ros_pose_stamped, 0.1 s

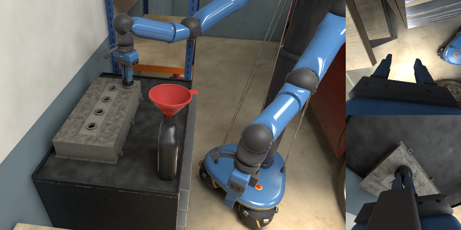R 728 -262 118, 0 0 -100, -27 96 0, 11. L 738 346 7, 12 -3 -99, -91 -39 -10, 58. Camera 1195 599 675, -51 -61 -61, -78 62 3
right_pose: {position: {x: 0.7281, y: -0.2624, z: 0.1182}, orientation: {x: 0.137, y: -0.991, z: 0.001, w: 0.002}}
right_gripper: {position: 0.0107}
left_pose: {position: {x: 0.7377, y: 0.3463, z: 0.0072}, orientation: {x: -0.832, y: 0.551, z: -0.059, w: 0.019}}
left_gripper: {position: 0.0581}

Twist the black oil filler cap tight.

right_pose: {position: {x: 0.7277, y: -0.2630, z: 0.1187}, orientation: {x: 0.106, y: -0.994, z: 0.001, w: 0.002}}
right_gripper: {position: 0.0055}
left_pose: {position: {x: 0.7375, y: 0.3459, z: 0.0073}, orientation: {x: -0.832, y: 0.551, z: -0.059, w: 0.019}}
